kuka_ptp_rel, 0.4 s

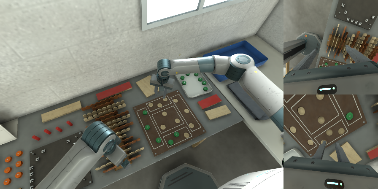R joints 87 12 -94 77 -92 85 -72, 669 -2 61, 0 0 -100, 67 74 0, 42. L joints 113 73 -97 135 105 -96 -3, 405 361 218, 0 0 -100, 90 43 0, 128. Torso joints 721. Base. Camera 245 292 880, 50 -19 -85, -41 -91 -3

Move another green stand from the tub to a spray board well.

R: PTP_REL {A1 0.17, A2 7.29, A3 -0.30, A4 -3.17, A5 0.87, A6 -0.76, A7 -7.47}
L: PTP_REL {A1 -0.23, A2 0.11, A3 -0.14, A4 0.08, A5 -0.31, A6 0.21, A7 -0.07}
SET_torso({t1 2.1})
